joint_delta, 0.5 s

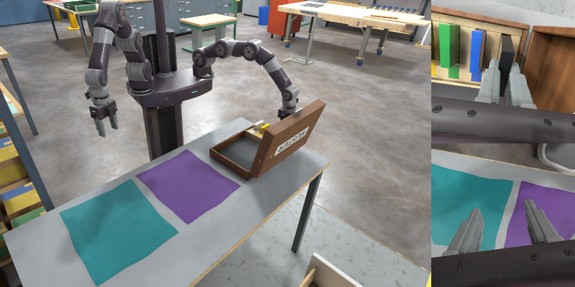R joints 45 17 10 114 0 39 -75, 309 -438 284, 0 0 -100, -50 87 -1, 60. L joints 20 62 10 62 -13 46 -91, 546 400 129, -3 16 -99, 99 16 -1, 15. Torso joints 795. Base. Camera 1360 -630 893, -68 47 -57, 56 83 1

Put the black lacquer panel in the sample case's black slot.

L501517501489498493501485 B500500500
